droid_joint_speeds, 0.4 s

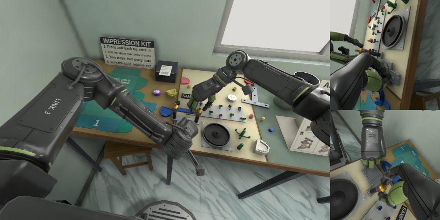R joints 79 26 -83 69 116 -77 -74, 505 -63 97, -1 0 -100, -39 92 0, 26, tips 15 26 124, 24 67 125, 7 67 125, -10 40 66, -21 39 59. L joints 86 13 -117 119 27 -81 75, 407 -2 29, 29 32 -90, -77 64 -2, 0, tips 12 -41 123, 23 -47 122, 7 -52 124, -10 -41 61, -22 -40 55. Torso joints 448. Base. Camera 99 12 562, 63 11 -77, 17 -98 0

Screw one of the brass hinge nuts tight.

[0.00, -0.01, 0.00, -0.03, 0.00, 0.00, -0.01, 0.73, 0.000, 0.000, 0.000, 0.000, 0.000, 0.000, 0.000, 0.000, 0.000, 0.000, 0.000, 0.000, 0.000, 0.000, 0.000, 0.00, 0.00, 0.00, 0.00, 0.00, 0.00, 0.00, 1.00, 0.000, 0.000, 0.000, 0.000, 0.000, 0.000, 0.000, 0.000, 0.000, 0.000, 0.000, 0.000, 0.000, 0.000, 0.000, 0.000, 0.000, 0.000, 0.000]
